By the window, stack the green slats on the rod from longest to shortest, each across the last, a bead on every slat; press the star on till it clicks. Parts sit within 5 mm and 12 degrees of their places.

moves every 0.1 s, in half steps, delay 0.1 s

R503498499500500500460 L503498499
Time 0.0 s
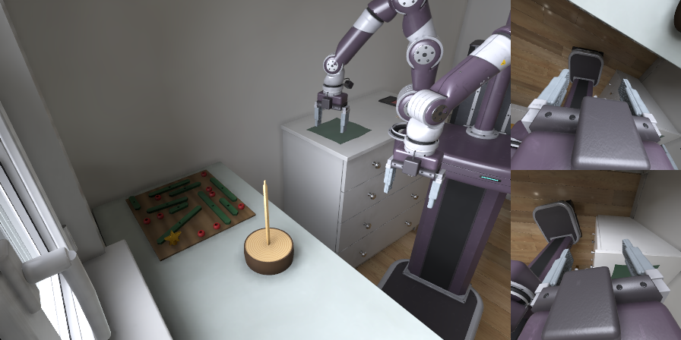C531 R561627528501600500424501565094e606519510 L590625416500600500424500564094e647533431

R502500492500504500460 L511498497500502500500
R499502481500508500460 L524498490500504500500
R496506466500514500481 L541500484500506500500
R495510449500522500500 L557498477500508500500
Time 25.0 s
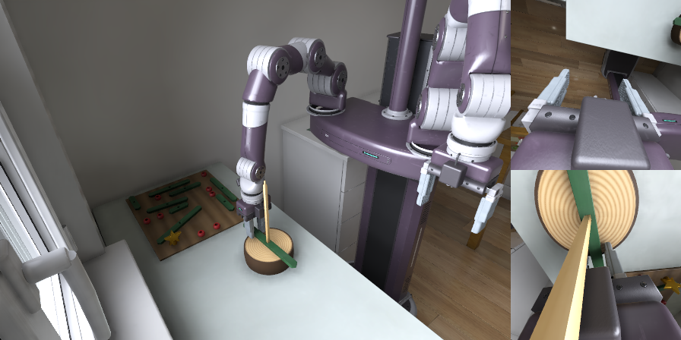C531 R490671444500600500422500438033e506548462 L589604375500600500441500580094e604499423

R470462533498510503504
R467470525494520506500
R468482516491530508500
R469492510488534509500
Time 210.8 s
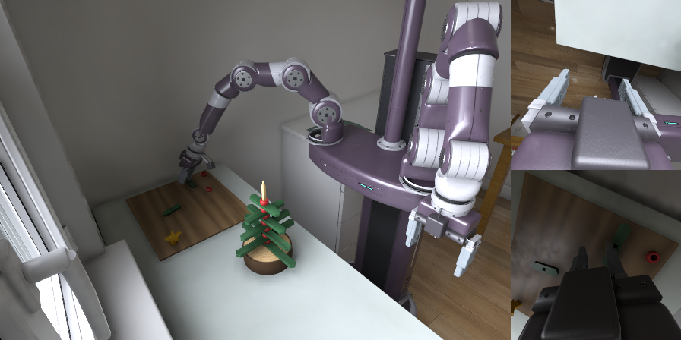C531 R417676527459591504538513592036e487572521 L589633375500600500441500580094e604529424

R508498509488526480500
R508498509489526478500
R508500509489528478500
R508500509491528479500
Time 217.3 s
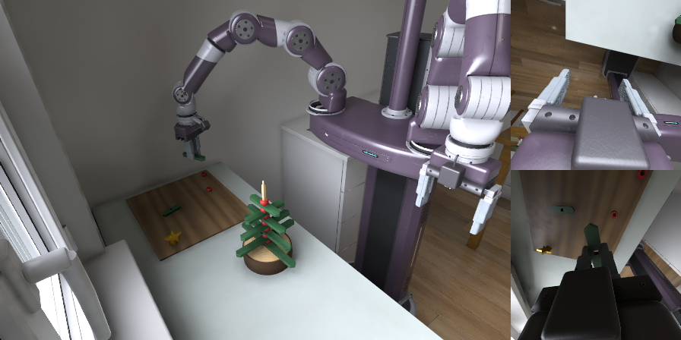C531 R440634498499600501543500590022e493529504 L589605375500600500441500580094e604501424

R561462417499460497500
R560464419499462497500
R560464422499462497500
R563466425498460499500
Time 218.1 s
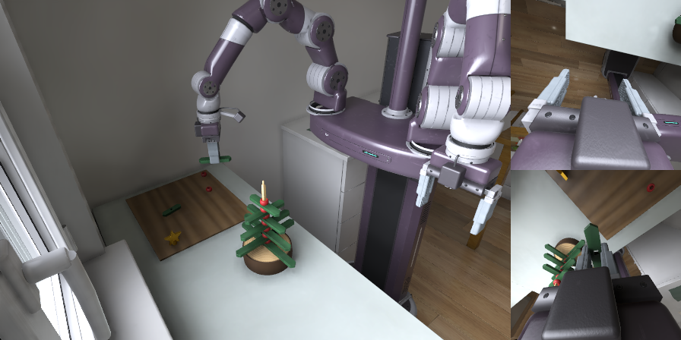C531 R468619463499600501482499598022e513516490 L589605375500600500441500580094e604501424

R568476437498460499500
R567478439498460499500
R567482439499462497500
R566486441499462497500
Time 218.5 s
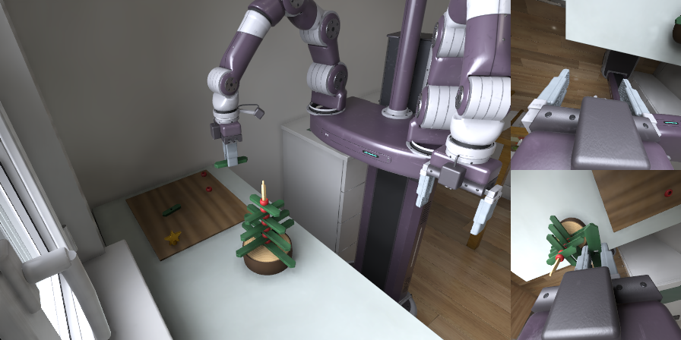C531 R480615451499600500458499591022e522513486 L589605375500600500441500580094e604501424

R558492446498464499500
R550496457498470499500
R536498470500480500500
R522500481501488498500
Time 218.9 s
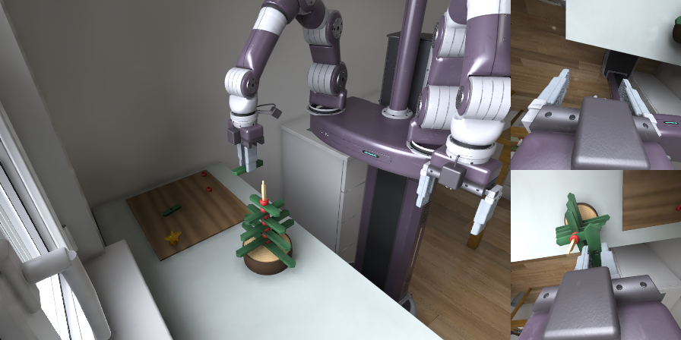C531 R491614440499600500438499578022e526512482 L589605375500600500441500580094e604501424

R511500493499494497500
R503500499498498499500
hold
hold
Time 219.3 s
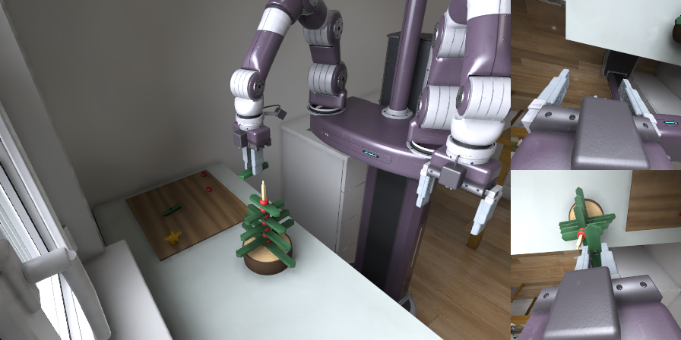C531 R493614438500600500435500576022e527513481 L589605375500600500441500580094e604501424

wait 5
R500500504
hold
hold
hold
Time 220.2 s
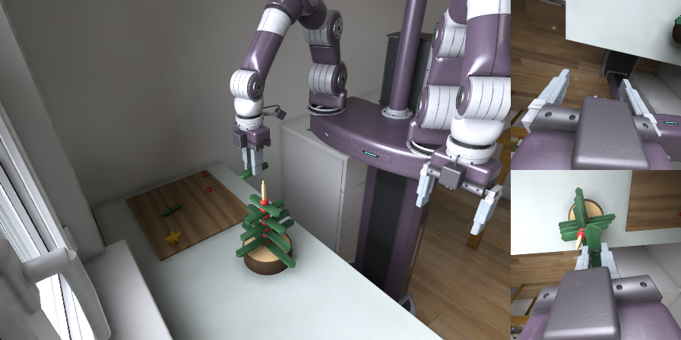C531 R493614438500600500435500576022e526513481 L589605375500600500441500580094e604501424

R507498495
R514498487
R521498480
R524500474
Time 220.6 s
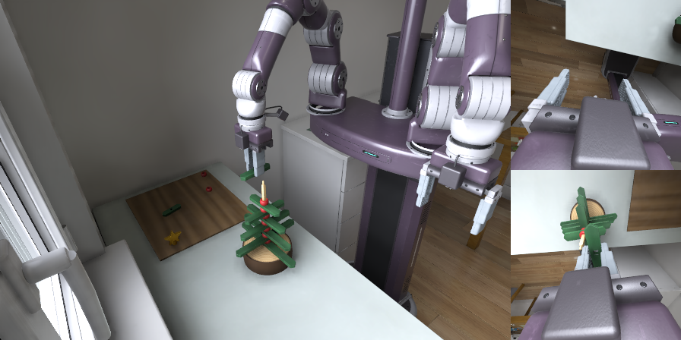C531 R496614436500600500435500576022e527513479 L589605375500600500441500580094e604501424

R522502478
R516506484
R509508492
R505508498
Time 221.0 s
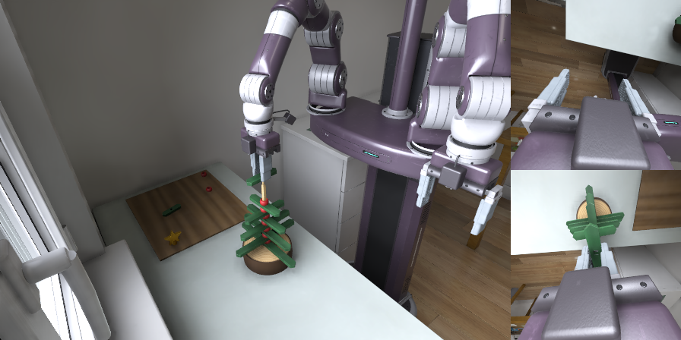C531 R499616431500600500435500576022e528514477 L589605375500600500441500580094e604501424

R502510501
R502514501
hold
R501502503
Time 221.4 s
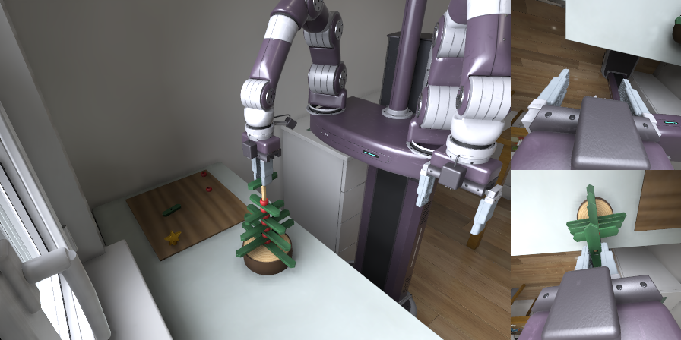C531 R499618431500600500435500576022e528516476 L589605375500600500441500580094e604501424

hold
hold
R501504503
R501510503
R501518503
